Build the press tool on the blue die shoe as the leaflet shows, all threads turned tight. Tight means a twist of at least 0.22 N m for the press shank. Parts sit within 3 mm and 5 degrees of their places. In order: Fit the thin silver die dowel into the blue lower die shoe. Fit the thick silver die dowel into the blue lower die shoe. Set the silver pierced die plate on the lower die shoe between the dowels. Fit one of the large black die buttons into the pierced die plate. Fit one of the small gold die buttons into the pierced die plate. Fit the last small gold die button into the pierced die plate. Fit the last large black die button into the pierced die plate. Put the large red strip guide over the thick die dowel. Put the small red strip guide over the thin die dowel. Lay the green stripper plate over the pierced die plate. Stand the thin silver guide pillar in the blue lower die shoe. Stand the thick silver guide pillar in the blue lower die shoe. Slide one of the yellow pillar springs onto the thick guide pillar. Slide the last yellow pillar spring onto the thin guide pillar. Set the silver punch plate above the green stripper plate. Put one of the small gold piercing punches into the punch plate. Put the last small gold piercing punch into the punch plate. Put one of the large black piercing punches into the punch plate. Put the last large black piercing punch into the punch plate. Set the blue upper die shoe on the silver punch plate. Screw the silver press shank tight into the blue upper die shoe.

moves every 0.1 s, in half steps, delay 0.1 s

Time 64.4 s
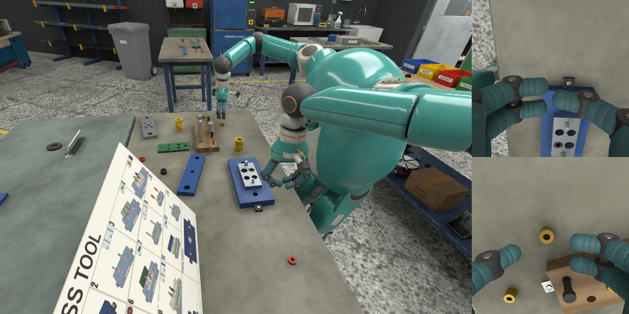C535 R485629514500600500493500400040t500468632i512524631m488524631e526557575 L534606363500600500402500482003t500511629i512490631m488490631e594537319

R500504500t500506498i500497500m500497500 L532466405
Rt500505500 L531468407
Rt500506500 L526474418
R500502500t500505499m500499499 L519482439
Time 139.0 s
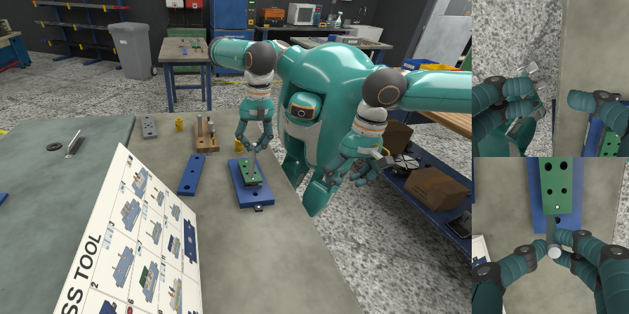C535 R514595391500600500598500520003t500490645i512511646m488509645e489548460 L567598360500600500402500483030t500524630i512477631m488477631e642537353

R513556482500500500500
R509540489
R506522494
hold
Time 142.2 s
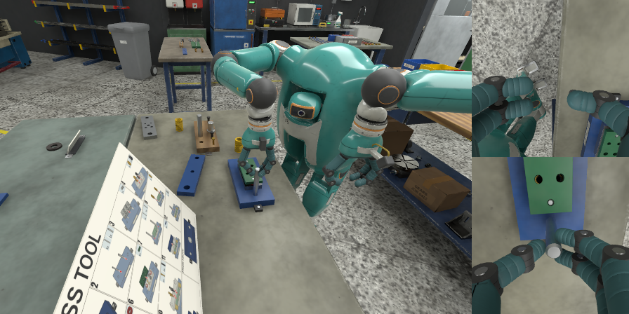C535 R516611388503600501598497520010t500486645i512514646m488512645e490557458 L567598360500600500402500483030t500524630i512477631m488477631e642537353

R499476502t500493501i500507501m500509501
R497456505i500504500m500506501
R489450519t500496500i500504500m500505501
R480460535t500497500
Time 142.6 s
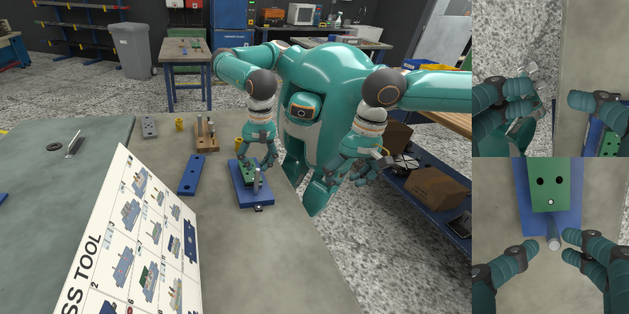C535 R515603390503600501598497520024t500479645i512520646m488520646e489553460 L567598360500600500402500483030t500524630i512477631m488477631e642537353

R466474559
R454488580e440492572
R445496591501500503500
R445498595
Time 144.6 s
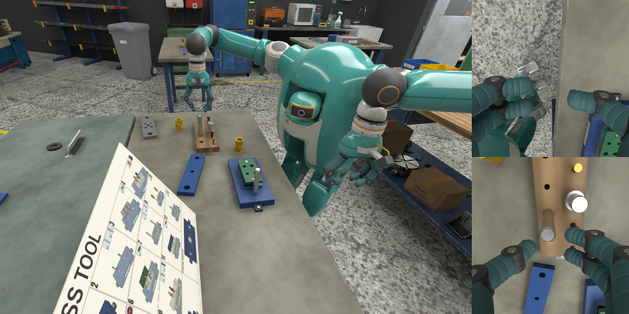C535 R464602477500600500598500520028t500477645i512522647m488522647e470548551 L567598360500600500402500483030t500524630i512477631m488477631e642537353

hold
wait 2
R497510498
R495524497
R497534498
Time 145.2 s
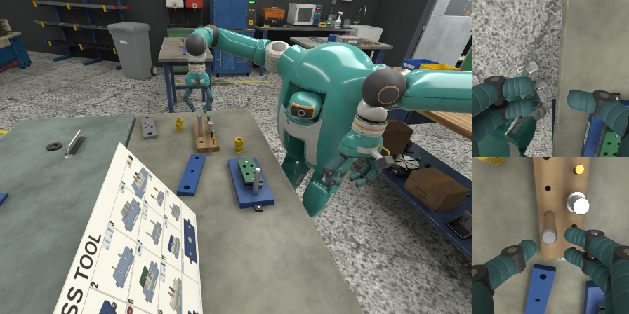C535 R463603477500600500598500520028t500477645i512522647m488522647e470548551 L567598360500600500402500483030t500524630i512477631m488477631e642537353

R498536499t500504500i500496500m500496500
R501530498t500505500i500495500m500495500
R501520498i500495500m500495500
Rt500505500i500495500m500495500
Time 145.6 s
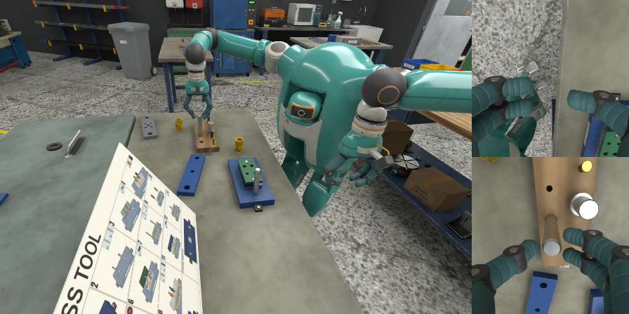C535 R463610476500600500598500519021t500481645i512519647m488518647e469552550 L567598360500600500402500483030t500524630i512477631m488477631e642537353

Rt500505500i500495500m500495500
R500500500t500505500i500495500m500495500
Rt500499500i500498500m500494500
Rt500501499m500499499
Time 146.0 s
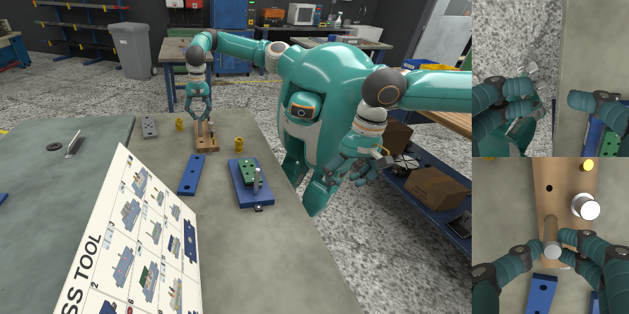C535 R463611476500600500598500519013t500484646i512515647m488513647e469552550 L567598360500600500402500483030t500524630i512477631m488477631e642537353

Rt500509496i500493497m500494497
Rt500518492i500488495m500490495
Rt500516493
R500496500
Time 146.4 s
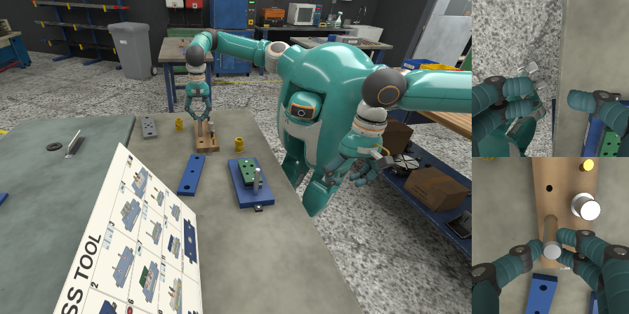C535 R463611476500600500598500519010t500486645i512514647m488511646e469552550 L567598360500600500402500483030t500524630i512477631m488477631e642537353

R500478500t500514494i500488495
R501456498
R507438492t500516493i500486494m500490496
R518430480t500518492i500485494m500488495
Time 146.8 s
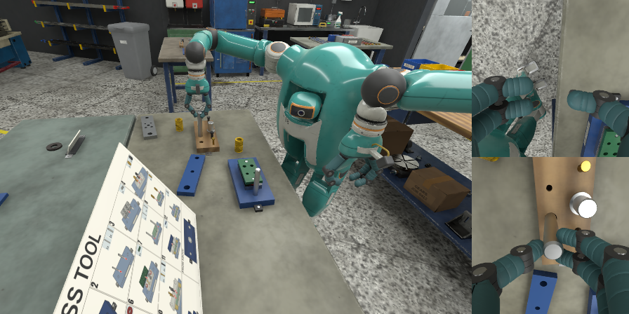C535 R463605476500600500598500519009t500486645i512514647m488511646e469549550 L567598360500600500402500483030t500524630i512477631m488477631e642537353

R535436463t500520491i500483493m500486495
R549452447t500519491e483484446
R561470434m500487494e479490432
R569486429e480498419
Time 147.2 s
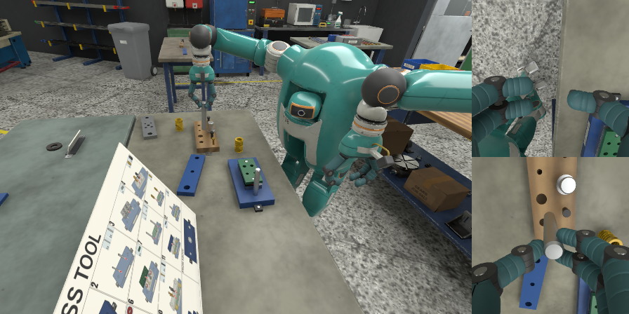C535 R472593467500600500598500519009t500487645i512514647m488511646e466546538 L567598360500600500402500483030t500524630i512477631m488477631e642537353

R572498426e482504411
R570508427e487504410
R569516429
R569518429
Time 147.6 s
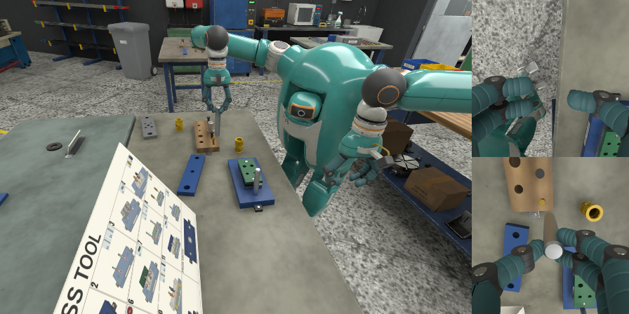C535 R487594452500600501598500520009t500487645i512514647m488511646e463547518 L567598360500600500402500483030t500524630i512477631m488477631e642537353

R569522429
R568522431
R561522438
R551520448
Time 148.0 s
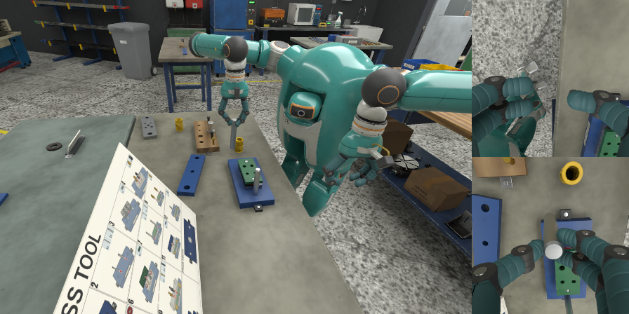C535 R502599436500600501598500520009t500487645i512514647m488511646e466550498 L567598360500600500402500483030t500524630i512477631m488477631e642537353

R534520464
R518522480
R508516493498500499500i500482492
hold
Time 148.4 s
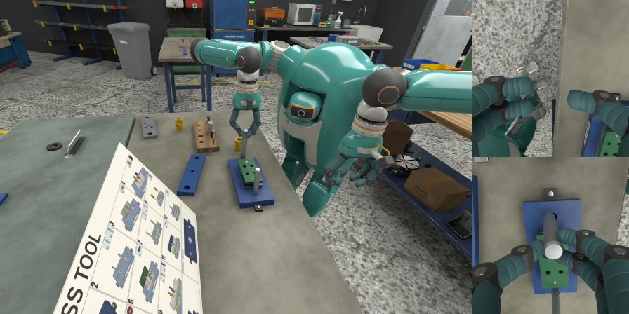C535 R509603430500600501598500519009t500487645i512514647m488511646e468553491 L567598360500600500402500483030t500524630i512477631m488477631e642537353

R500498500
hold
hold
hold
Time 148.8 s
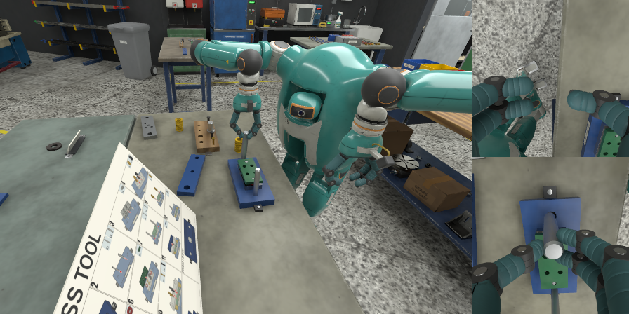C535 R509604430500600500598500519009t500487645i512514647m488511646e467553491 L567598360500600500402500483030t500524630i512477631m488477631e642537353

R500500500
R498502499501500498500
R499504497502500497500e499498502
R499506497501500494500
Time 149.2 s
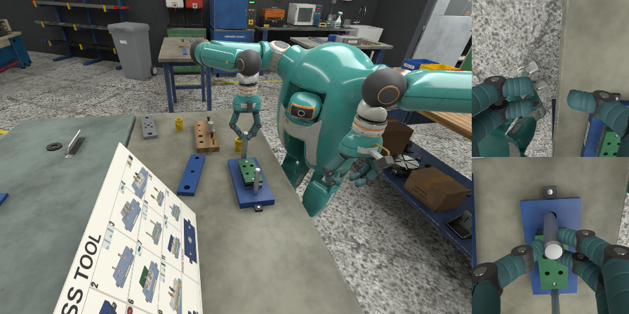C535 R509604429501600501598499519009t500487645i512514647m488511646e467553491 L567598360500600500402500483030t500524630i512477631m488477631e642537353

R498504499
R498504499
R500504500
R500506500
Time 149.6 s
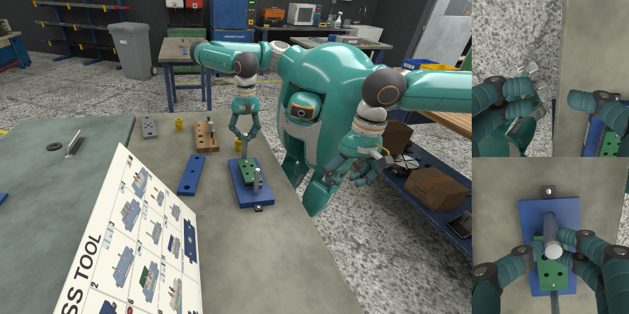C535 R509606429503600501598496519009t500487645i512514647m488511646e467554492 L567598360500600500402500483030t500524630i512477631m488477631e642537353

R500504500
R500504500
R500506500
R500508500
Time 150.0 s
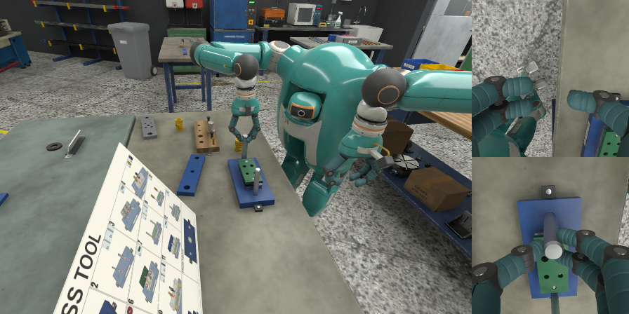C535 R508607429503600501598497519009t500487645i512514647m488511646e467555492 L567598360500600500402500483030t500524630i512477631m488477631e642537353

R500508500
R502508501
R502510501
R500510500
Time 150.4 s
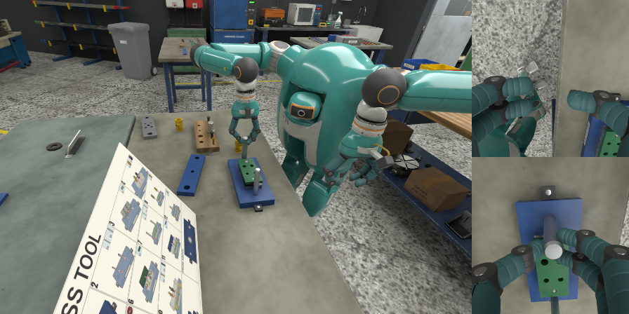C535 R509610429503600501598496519009t500487645i512514647m488511646e467556492 L567598360500600500402500483030t500524630i512477631m488477631e642537353

R500508500
R500504500
R500502500
hold
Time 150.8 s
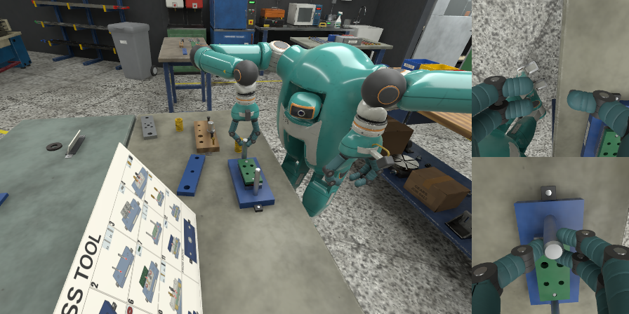C535 R509611429503600501598497519009t500487645i512514647m488511646e467557492 L567598360500600500402500483030t500524630i512477631m488477631e642537353

hold
R500500500t500514494i500486494m500491497
Rt500505498i500495498m500497499
Rt500499500i500501500m500501500
Rt500498500i500502500m500502500
R500500500t500497500i500503500m500503500
R500496500t500496500i500504500m500504500
R499480502t500493500i500507500m500510500
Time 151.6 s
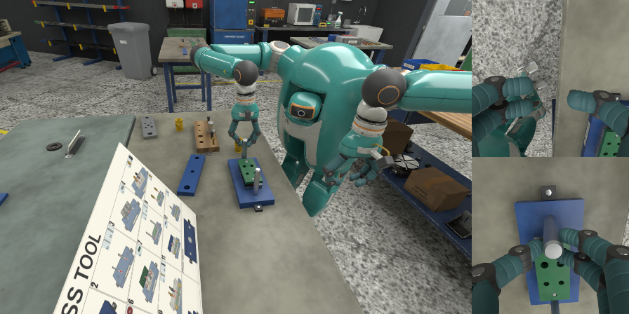C535 R509611429503600501598496519015t500484645i512517647m488514646e467557492 L567598360500600500402500483030t500524630i512477631m488477631e642537353

R500466504t500496500i500503500m500506500
R499464513t500490500i500509500m500512500
R497470526t500490500i500509499m500510500
R494492543501500503500
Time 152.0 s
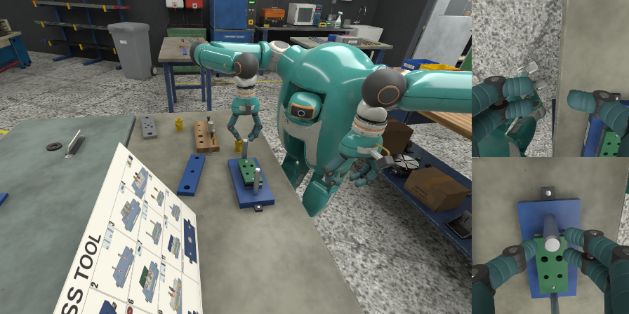C535 R508605431503600501598497519032t500475645i512524647m488524646e466553494 L567598360500600500402500483030t500524630i512477631m488477631e642537353

R493512556i500504500
R491530568499500502500
R490540577499500502500
R490546577499500502500e489514575
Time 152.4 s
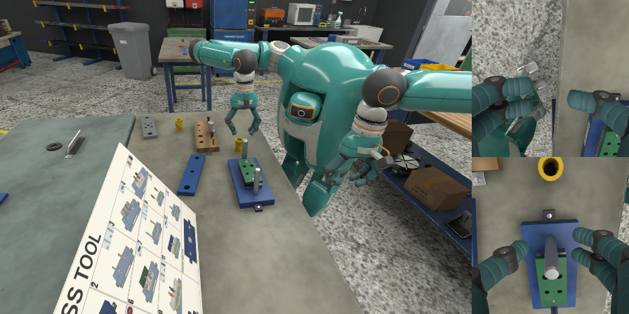C535 R506608444501600500598499519044t500469645i512530647m488529646e463556508 L567598360500600500402500483030t500524630i512477631m488477631e642537353

R492544569499500502500e495512569
R495536548
R497528529
R497516512502500501500
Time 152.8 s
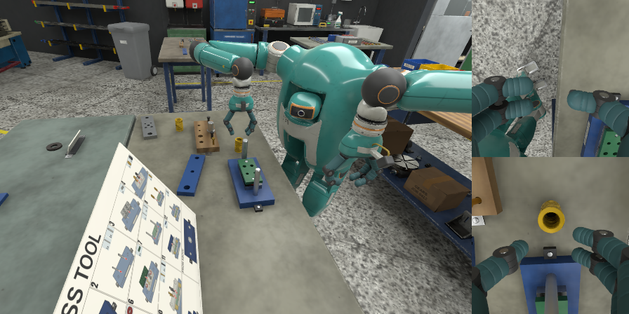C535 R505617457500600499598500519044t500469645i512530647m488529646e462559519 L567598360500600500402500483030t500524630i512477631m488477631e642537353

R499504502
hold
hold
R500500500
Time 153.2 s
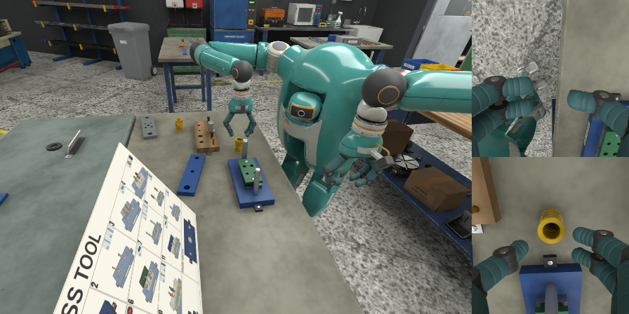C535 R504618458500600500598500519044t500469645i512530647m488529646e462559519 L567598360500600500402500483030t500524630i512477631m488477631e642537353

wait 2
R500516504
R499532509
R500538507
R501536503t500504500i500496500m500496500
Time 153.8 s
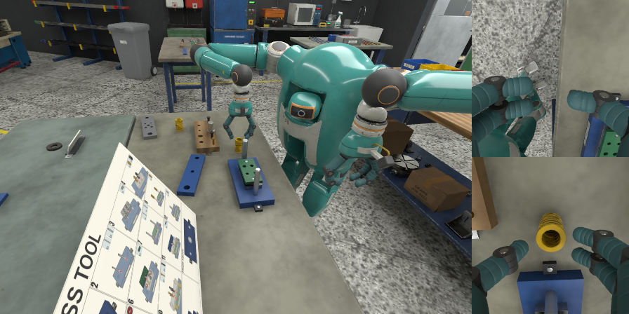C535 R504624459500600500598500519044t500469645i512530647m488529646e462562520 L567598360500600500402500483030t500524630i512477631m488477631e642537353

R500530500t500511500i500488500m500489500
R500520500t500511500i500488500m500489500
R500510500t500502500i500498500m500499500
Rt500504499i500498499m500498499
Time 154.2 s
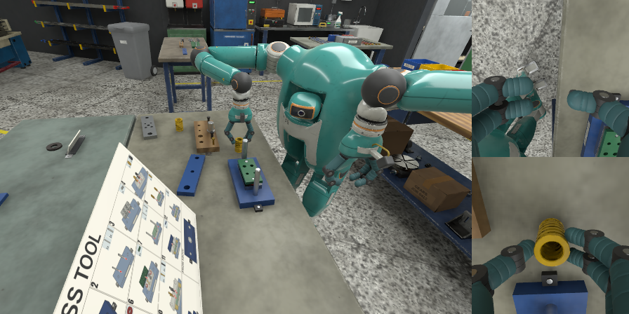C535 R504628459500600500598500519028t500477646i512522647m488522647e462565520 L567598360500600500402500483030t500524630i512477631m488477631e642537353

Rt500508497i500495498m500495498
Rt500510497i500493498m500493498
Rt500510497i500491498m500492498
Rm500492498
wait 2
R500476496
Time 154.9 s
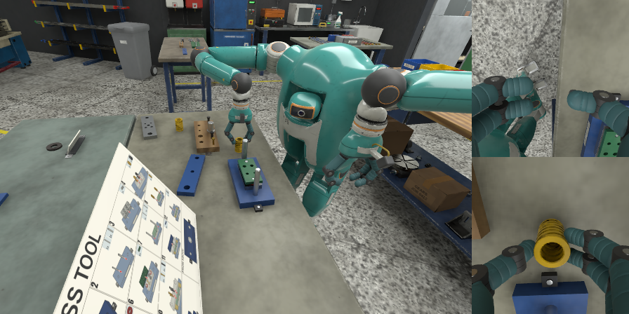C535 R504629459500600500598500519026t500478645i512521647m488521646e462565520 L567598360500600500402500483030t500524630i512477631m488477631e642537353

R503450488
R504428470
R506416453
R508410442
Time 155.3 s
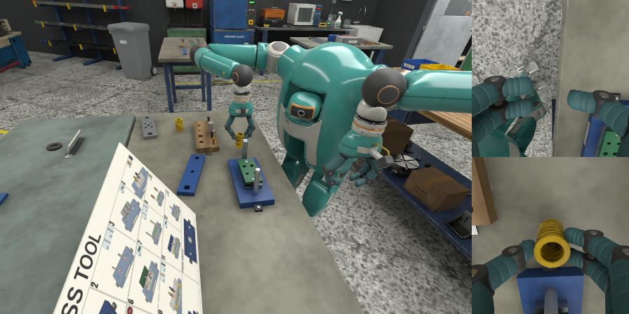C535 R505617455500600500598500519026t500478645i512521647m488521646e462558514 L567598360500600500402500483030t500524630i512477631m488477631e642537353

R508410438
R510412439e514448439
R509416440e517448443
R507440444
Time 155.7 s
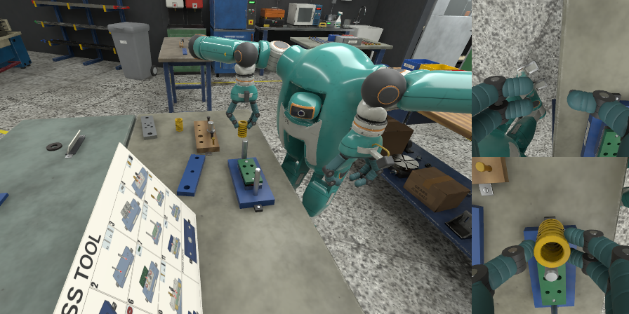C535 R507600443500600500598500519026t500478645i512521647m488521646e464550504 L567598360500600500402500483030t500524630i512477631m488477631e642537353

R508466447
R509488440
R508506438
R506520453
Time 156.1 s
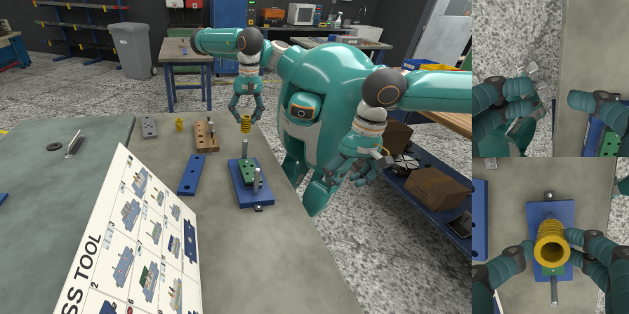C535 R509591429500600500598500519026t500478645i512521647m488521646e469545489 L567598360500600500402500483030t500524630i512477631m488477631e642537353

R504524472
R503516490
hold
hold
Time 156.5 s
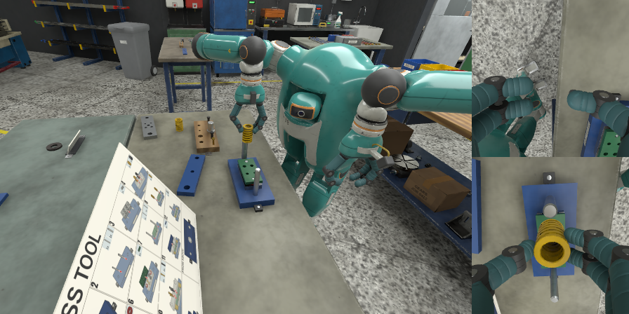C535 R510595423500600500598500519026t500478645i512521647m488521646e470547486 L567598360500600500402500483030t500524630i512477631m488477631e642537353

hold
hold
R497500512
R495502525503500499500
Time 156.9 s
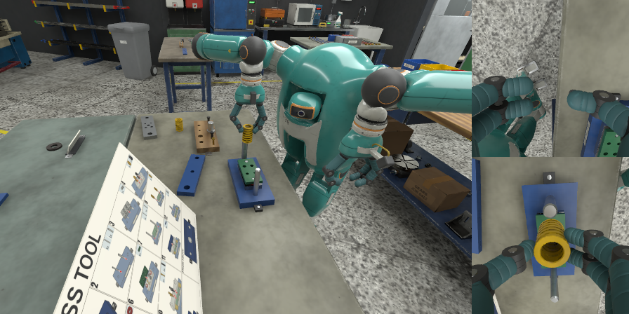C535 R510595424500600500598500519026t500478645i512521647m488521646e470547487 L567598360500600500402500483030t500524630i512477631m488477631e642537353

R493506528
R494508522503500499500
R497504512502500501500
hold
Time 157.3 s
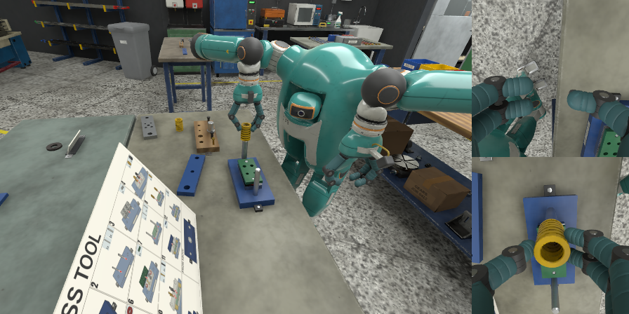C535 R509596429500600502598499519026t500478645i512521647m488521646e468548490 L567598360500600500402500483030t500524630i512477631m488477631e642537353

hold
hold
R500502500
R500504500
R500504500
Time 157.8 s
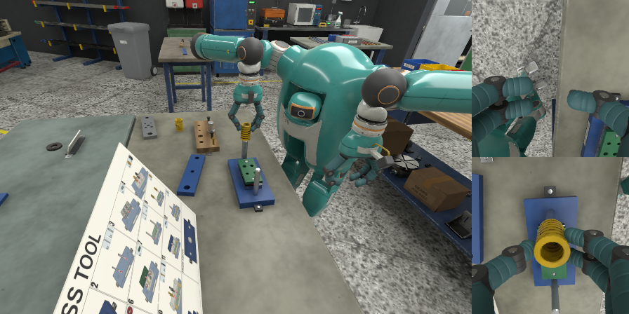C535 R509596429500600502598500519026t500478645i512521647m488521646e468548490 L567598360500600500402500483030t500524630i512477631m488477631e642537353

R500504500
R500506500
R500506500
R500506500
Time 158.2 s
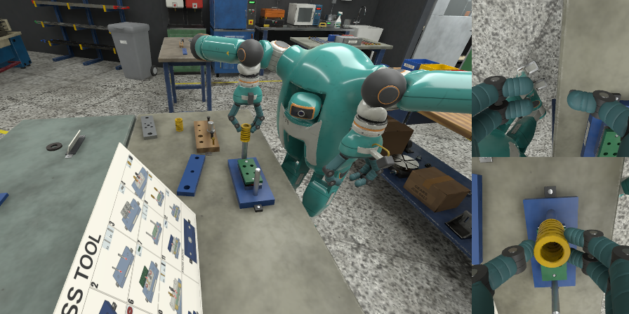C535 R509598429500600502598500519026t500478645i512521647m488521646e468549490 L567598360500600500402500483030t500524630i512477631m488477631e642537353

R500508500
R500508500
R500508500
hold
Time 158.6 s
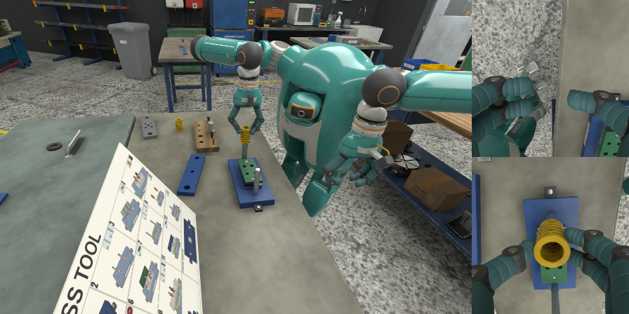C535 R509599429500600502598500519026t500478645i512521647m488521646e468550490 L567598360500600500402500483030t500524630i512477631m488477631e642537353

R500502500
hold
hold
hold
R500516500
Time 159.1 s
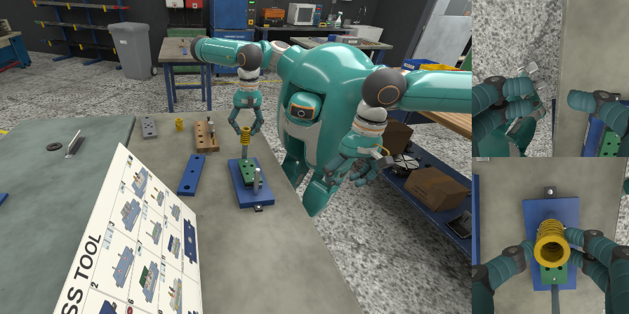C535 R509600429500600502598500519026t500478645i512521647m488521646e468550490 L567598360500600500402500483030t500524630i512477631m488477631e642537353

R500534500
R502546501e497520501
R500550500e499522502
R500554500e499528502
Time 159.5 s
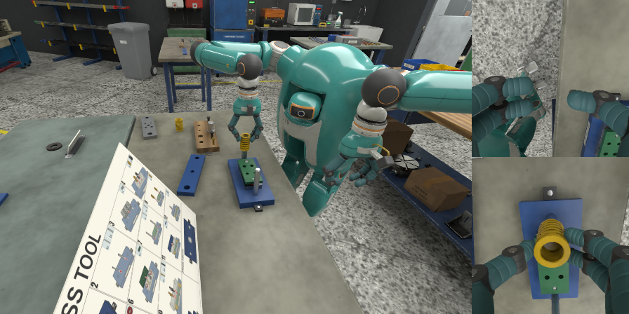C535 R509609429500600502598500519026t500478645i512521647m488521646e468555490 L567598360500600500402500483030t500524630i512477631m488477631e642537353

R502552501
R502546501
R500534500
R500526500
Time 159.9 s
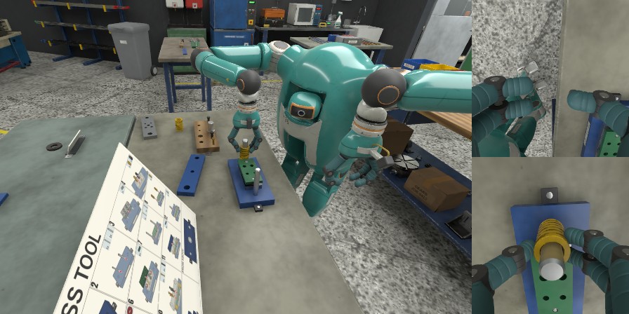C535 R509619429500600502598500519026t500478645i512521647m488521646e468560490 L567598360500600500402500483030t500524630i512477631m488477631e642537353

R500520500t500507498i500494498m500495499
Rt500503499i500498499m500498499
Rt500499500i500501500m500501500
Rt500498500i500502500m500502500
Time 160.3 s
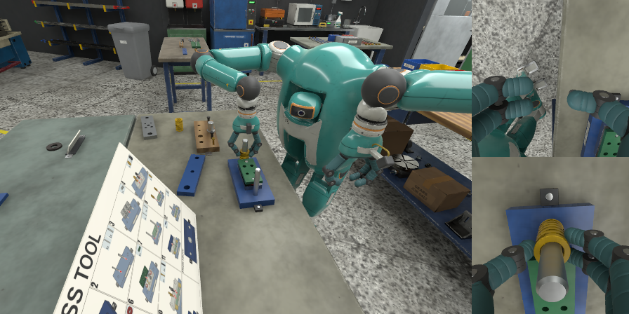C535 R509622429500600502598500519028t500477645i512522647m488522646e468562490 L567598360500600500402500483030t500524630i512477631m488477631e642537353

Rt500497500i500503500m500503500
R500498500t500496500i500504500m500504500
R500496500t500494500i500507500m500506500
R500476500m500505500
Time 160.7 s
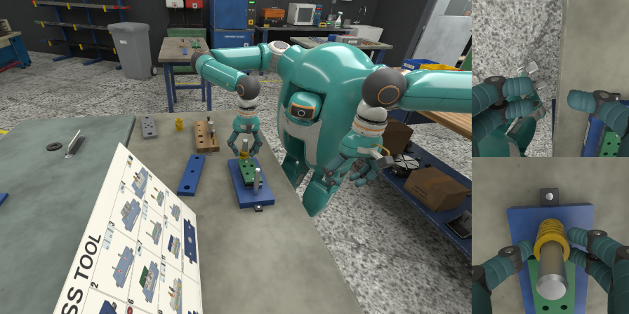C535 R509622429500600502598500519037t500473645i512527647m488526646e468562490 L567598360500600500402500483030t500524630i512477631m488477631e642537353

R496452502
R491428508i500501500m500502500
R485414514t500499500
R478426522
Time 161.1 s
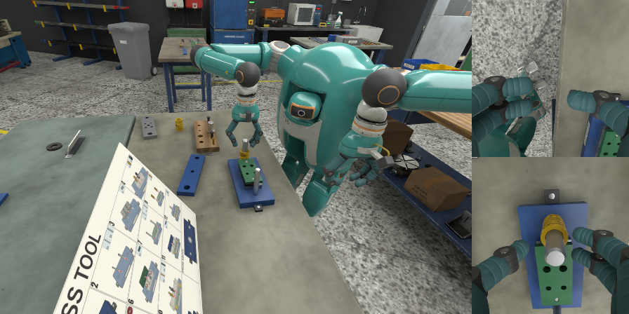C535 R507607431500600502598500519043t500470645i512530647m488529646e467554493 L567598360500600500402500483030t500524630i512477631m488477631e642537353

R470452529
R455480541
R440500556e483496578
R431514568e484500595
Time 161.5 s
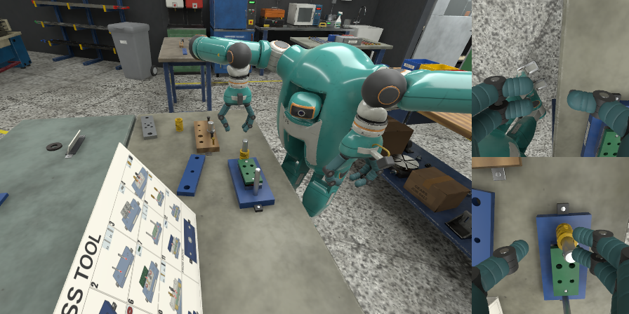C535 R497601440500600502598500519044t500469645i512530647m488530646e464551505 L567598360500600500402500483030t500524630i512477631m488477631e642537353

R426518573
R423516573
R423518573500500500500
R423518573
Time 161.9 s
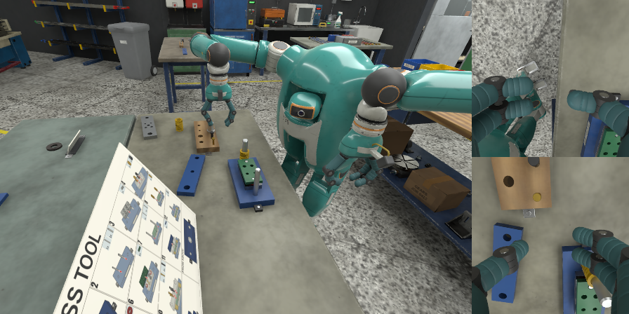C535 R481605456500600501598500519044t500469645i512530647m488530646e463552527 L567598360500600500402500483030t500524630i512477631m488477631e642537353

R423518573
R423516573500500500500
R423516573
R423518573e527484569
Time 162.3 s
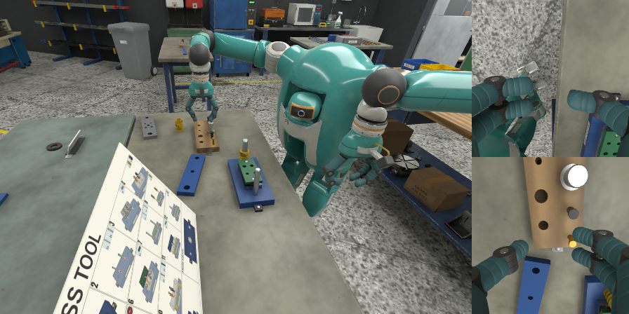C535 R464609472501600501598499519044t500469645i512530647m488530646e467552545 L567598360500600500402500483030t500524630i512477631m488477631e642537353

R423518573e527488562
R423516573499500502500e526492552
R423520573e524494546
R424518572
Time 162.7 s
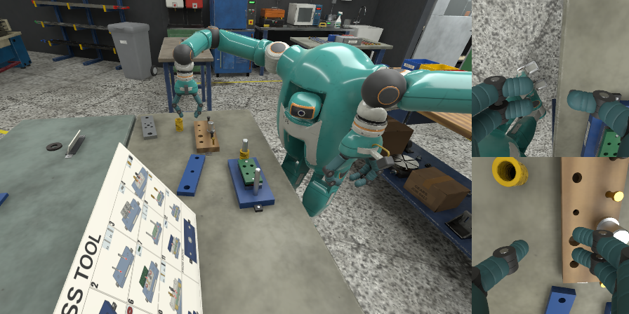C535 R447612487500600500598500519044t500469645i512530647m488530646e472549557 L567598360500600500402500483030t500524630i512477631m488477631e642537353

R432522567500500500500
R450522547
R470522529
R486516513
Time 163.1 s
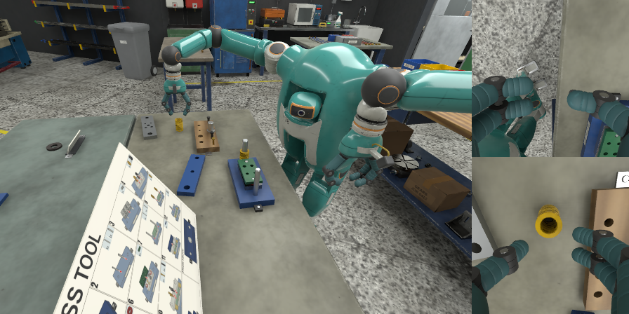C535 R435617498500600500598500519044t500469645i512530647m488530646e474550561 L567598360500600500402500483030t500524630i512477631m488477631e642537353

hold
hold
hold
hold
R505514503
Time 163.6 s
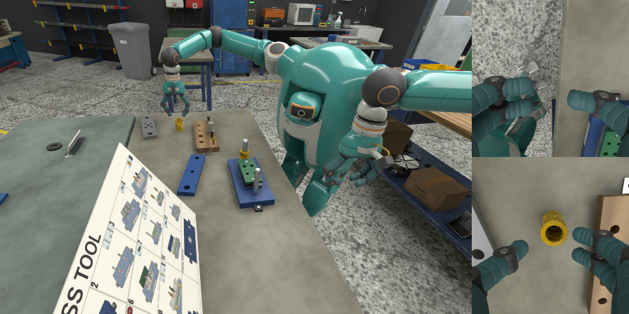C535 R435618499500600500598500519044t500469645i512530647m488530646e474550561 L567598360500600500402500483030t500524630i512477631m488477631e642537353

R507530504
R505538503
R503536499t500504500i500495500m500496500
R500530500t500512500i500487500m500489500
